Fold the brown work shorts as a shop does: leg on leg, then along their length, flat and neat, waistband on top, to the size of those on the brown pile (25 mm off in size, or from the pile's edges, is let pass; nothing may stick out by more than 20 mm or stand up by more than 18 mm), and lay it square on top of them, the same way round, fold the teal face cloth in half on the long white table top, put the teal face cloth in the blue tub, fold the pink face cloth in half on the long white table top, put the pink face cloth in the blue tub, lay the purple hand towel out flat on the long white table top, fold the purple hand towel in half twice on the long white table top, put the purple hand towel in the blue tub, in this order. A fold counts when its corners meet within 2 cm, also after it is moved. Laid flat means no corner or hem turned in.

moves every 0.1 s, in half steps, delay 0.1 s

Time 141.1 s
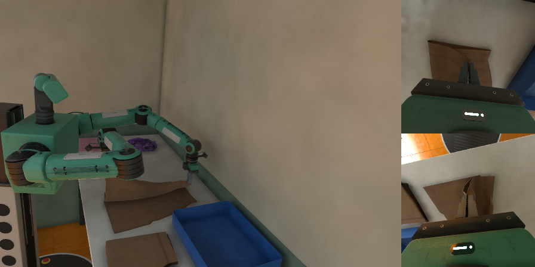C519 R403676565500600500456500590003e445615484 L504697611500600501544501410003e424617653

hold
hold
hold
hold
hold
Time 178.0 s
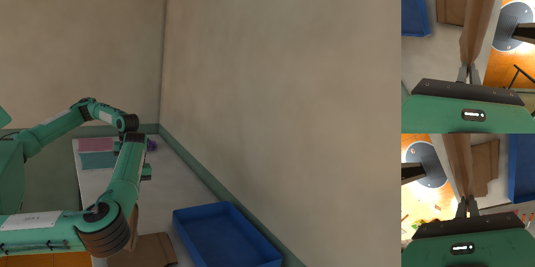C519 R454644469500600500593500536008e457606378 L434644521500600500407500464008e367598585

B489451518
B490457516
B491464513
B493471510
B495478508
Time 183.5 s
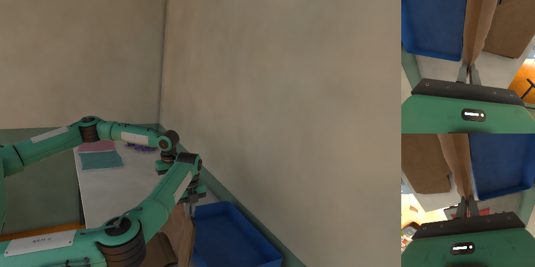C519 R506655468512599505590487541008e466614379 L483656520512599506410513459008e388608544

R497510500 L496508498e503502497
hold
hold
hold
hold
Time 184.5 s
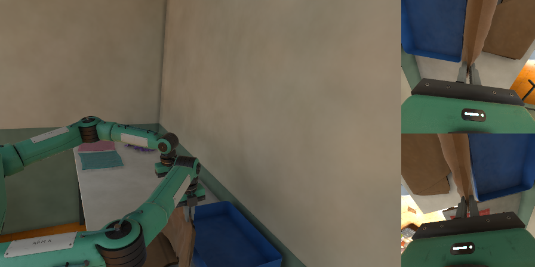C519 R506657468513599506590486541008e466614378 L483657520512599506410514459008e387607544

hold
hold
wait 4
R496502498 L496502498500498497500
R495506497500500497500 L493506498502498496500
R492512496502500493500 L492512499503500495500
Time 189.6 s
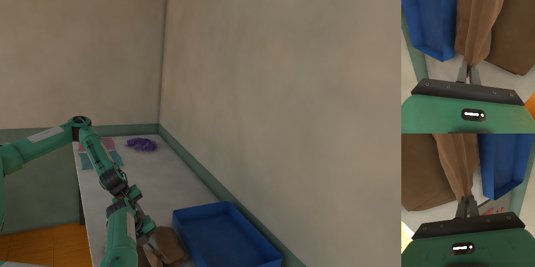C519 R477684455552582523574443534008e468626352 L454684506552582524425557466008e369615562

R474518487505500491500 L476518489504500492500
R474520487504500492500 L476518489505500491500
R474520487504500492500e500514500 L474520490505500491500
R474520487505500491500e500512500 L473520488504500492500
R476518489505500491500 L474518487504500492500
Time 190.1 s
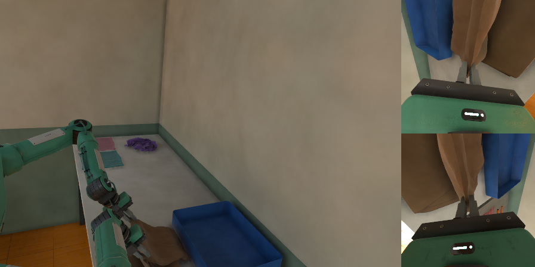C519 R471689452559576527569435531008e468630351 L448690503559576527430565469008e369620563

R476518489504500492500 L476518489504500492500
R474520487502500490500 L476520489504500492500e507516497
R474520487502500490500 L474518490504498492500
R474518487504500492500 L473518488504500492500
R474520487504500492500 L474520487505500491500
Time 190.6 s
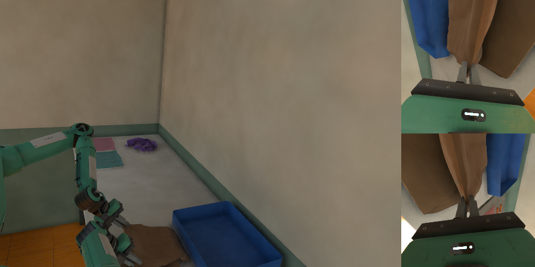C519 R464695449565570530564429529008e468635352 L441695500564571530436571471008e370625562

R477520488504500492500 L476520489505500491500
R476520489504500492500 L476520489504500492500
R476520489505500491500 L476520489504500492500
R476520489505500491500 L476522489504500492500
R478520489504500492500e500514513 L477520490504500492500
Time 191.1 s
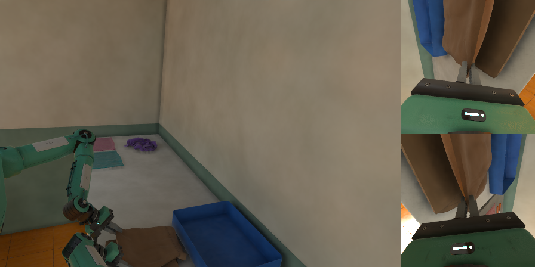C519 R458701446570563533558423526008e467642353 L435701497570564532441577474008e373633561

R480520491502500493500e504488527 L480518491504500492500
R484514493502500493500e507460541 L484514493502500493500
R489508493e505448542 L489508496502500496500
R493504495500502497500e504464530 L493504498
Re502490512 L496500498502500499500
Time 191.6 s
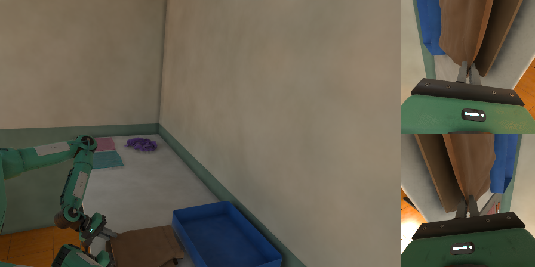C519 R454705444574559534553419524008e469635362 L431705495573559533446580476008e374637560

hold
R499498498
hold
L497498500
R495500497498500501500 L493502498
R489502493 L488504494498498501500
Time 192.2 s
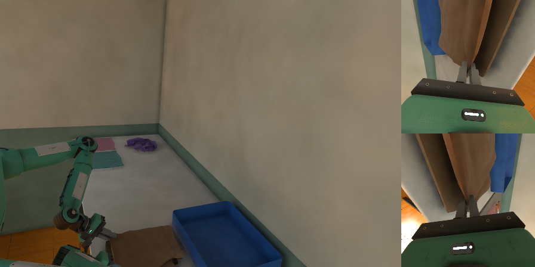C519 R454706444574559533553419524008e468635362 L431706495574559534446581476008e374638560

R487502493500500503500 L487504493497498503500
R487502493498500504500 L488502494
R488502492498500504500 L486504496500500503500
R489502493 L486504496500500503500e505496496
R492502496 L491502495e504496499
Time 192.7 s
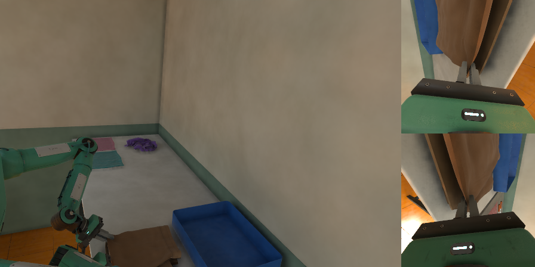C519 R451707442572561533556421525008e468636362 L428707494572561533445579474008e375639559

R495500497
L497498500
hold
hold
R499498498500500500513 L499498498500500500512
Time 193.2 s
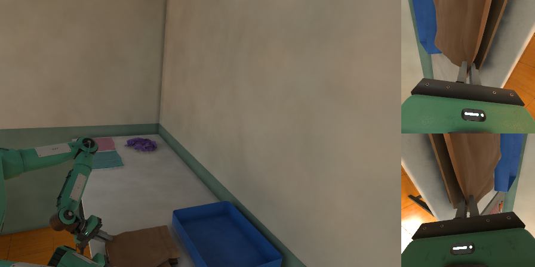C519 R451707442572561533556421525008e468636362 L427707493572561533444579474008e375639559

R499496498 L498496501
L497494500
R497494500500500500512 L499494498500500500512
L499494498
R499496498 L499494498
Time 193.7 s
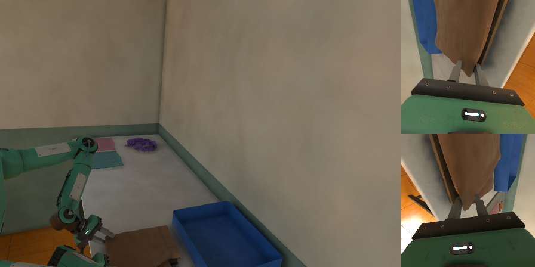C519 R451706442572562533556421525033e468636362 L427707493572561533444579474032e375638559

R499494498 L497494500
R496494498 L496494498
R489496496498500501500 L491496495500500503500
R484498493498500504500 L484498493498500504500
R476498489498500507500 L476498489497500505500
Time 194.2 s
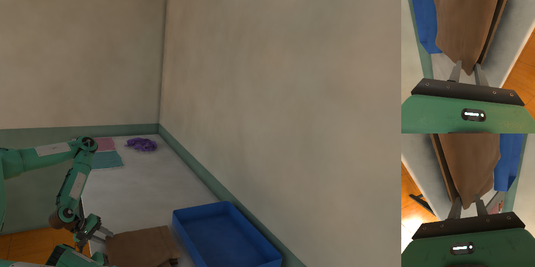C519 R449706441571563532557422526033e468635362 L426706493571563533443578474032e375638559

R470496485498500507500 L470498485498502507500
R470494485496500508500 L469496487496500508500
R474492487495500509500e500490500 L473492488496500511500
R478488489493500513500e501480494 L477486490494500515500
R480482491491500518500e502474486 L480482491493500516500e494474505
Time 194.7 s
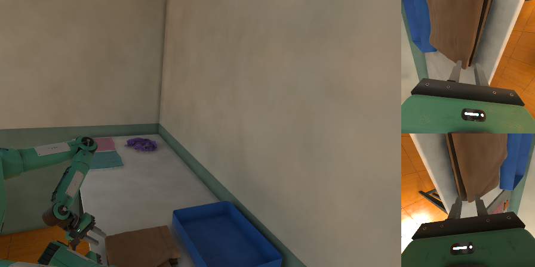C519 R442704438565571529564429529033e468634361 L419704489564571529436571471032e374637560

R482476491492500519500e500470477 L482476491492500519500e492466506
R487470493492500519500e499480486 L487470493491500520500e488462510
R491472495491500520500e497464477 L491470495491500520500
R496472498491500520500e495464478 L496472498491500518500
R501472502491500518500e497470477 L501474502491500518500
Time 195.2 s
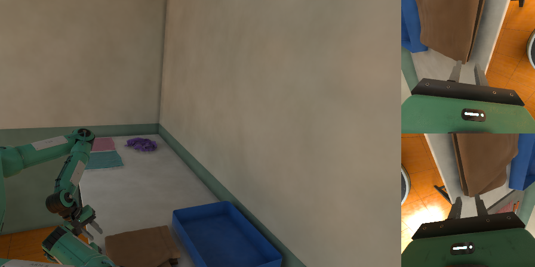C519 R439697436550583523576445535033e468625356 L416697488551583523424556466032e370628562

R504474502493500516500e495472481 L504476502492500519500
R508474504493500516500e497474477 L507474502494500518500
R511474504491500518500e495478484 L510472502494500518500
R513474507491500518500 L515472506493500516500
R516474507494500518500 L518474509491500518500
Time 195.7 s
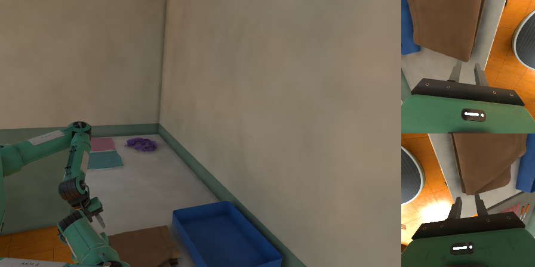C519 R442691438536592516584461538033e467618351 L418690489536592516416539462032e367620564

R519474511494500518500 L519474511493500516500
R520476509494500515500 L520476509494500515500
R518482509493500511500 L518482506494500512500
R512486506496500508500 L514488504496500508500
R505492503 L507492502
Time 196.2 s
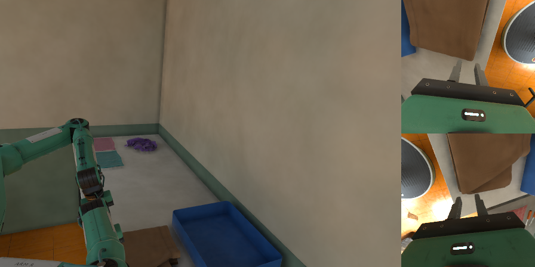C519 R447685440523597511588474540033e466616349 L424685492524597511412526460032e365618564

hold
L497498500
hold
hold
hold
R499500498 L499500498
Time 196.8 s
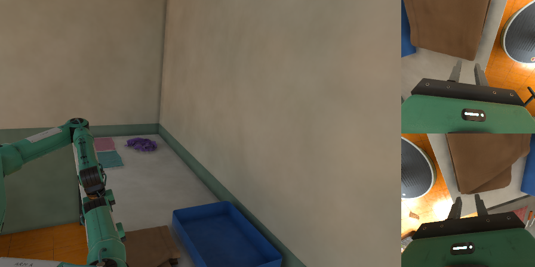C519 R447685440523597511588474540033e466616349 L424685492524597511412526460032e365618564

L500500500
R499500498
hold
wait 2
B500502500
B500509500
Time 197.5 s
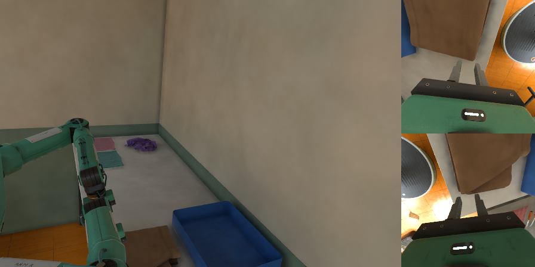C519 R447685440523597511588474540033e466616349 L424685492523597511412526460032e365618565

B501519500
B502529500
L495500507 B502538500
B502546500
B502553500
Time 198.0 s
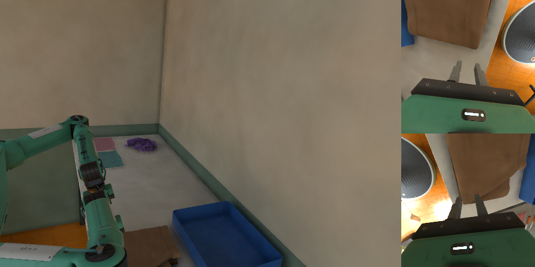C519 R441685456523597511588475540033e460616365 L418685508523597511412526460032e359618581

B503558501
B503563501
B503566500
B503568500
B503568500
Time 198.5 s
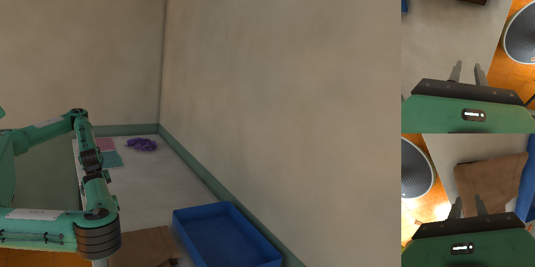C519 R428685488523597511588474540033e447616397 L404685540523597511412526460032e346618612

B503567500
B503564501
B503559501
B503554500
B503547500
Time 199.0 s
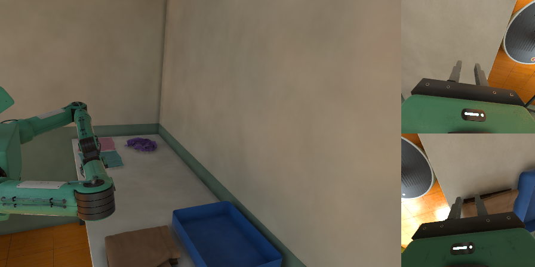C519 R415685520523597511588474540033e434616428 L391685572524597511412526460032e333618644

B502539500
R501500494500500500500 B501530500
R501498494 B501521500
R499498496 B501511500
hold
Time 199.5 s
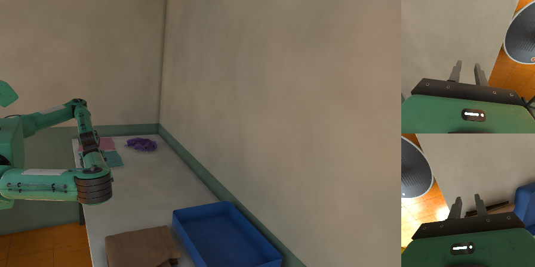C519 R409685534523597510588475540033e428616442 L386685585524597511412526460032e327618657

hold
hold
hold
hold
hold
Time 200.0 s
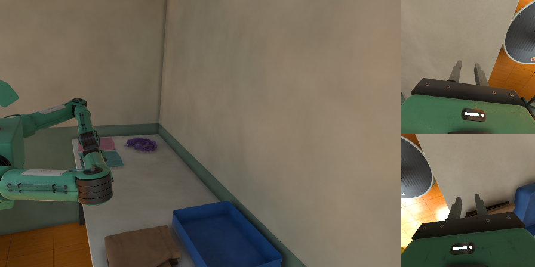C519 R410685534523597511588475540033e429616442 L386685585524597511412526460032e327618657

hold
hold
R511498494498500501492
R524498488498500504500
R540500483499500506500
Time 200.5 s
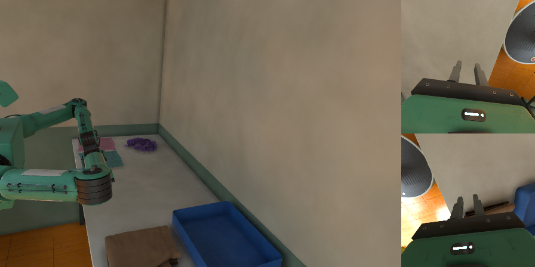C519 R412685533522597510588476541025e428616440 L386685585524597511412526460032e327618657

R554502478498500507500
R562502476496500508500
R567502478495500509500
R568504476495498509500
R567504478496498508500
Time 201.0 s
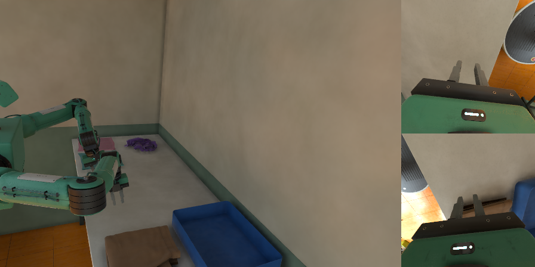C519 R430686526513599506590485542025e427619431 L386685585524597511412526460032e327618657

R565504479496500508500
R565506482496500508500e500504500
R564508484496500508500
R564506484495500509500
R563508486495500509500
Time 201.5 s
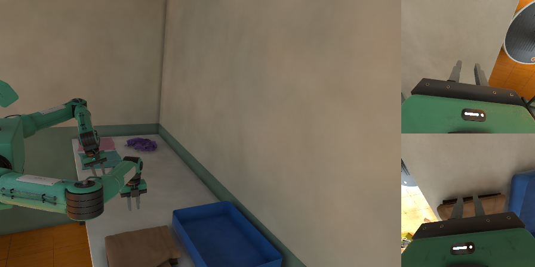C519 R448689521504600503590495543025e426621430 L386685585524597511412526460032e327618657

R563510486495500507500
R567514488
R571516489498500501500
R575524491
R572532494
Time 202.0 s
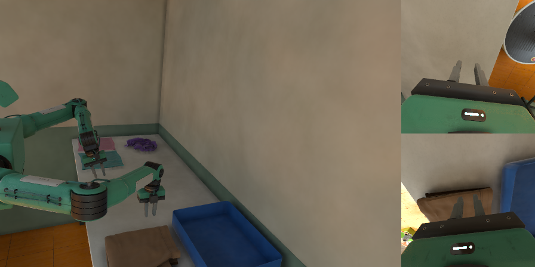C519 R467693518499600500590501543025e428625435 L386685585524597511412526460032e327618657

R559538497
R539544497
R519548498e504522517
R504552499e501520514
R497544500
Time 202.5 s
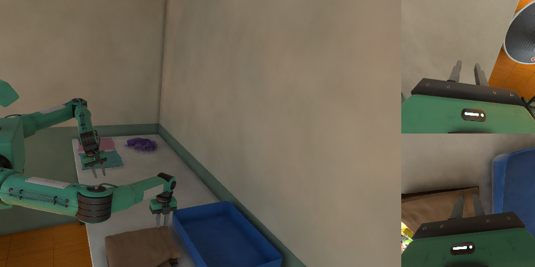C519 R477706517500600500590500543025e429631440 L386685585524597511412526460032e327617657

R497534500
R498516501
hold
R497500500
hold
hold
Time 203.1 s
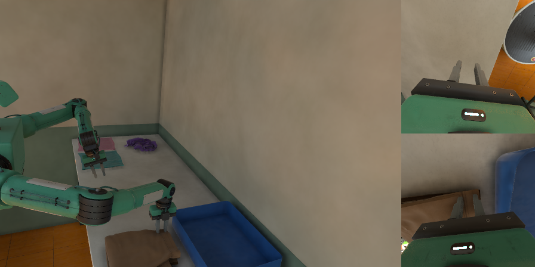C519 R477711517500600500590500543025e430633441 L386685585524597511412526460032e327618657

hold
R497502500
R497506500
R497506500
R499506498
R499506498
R499506498
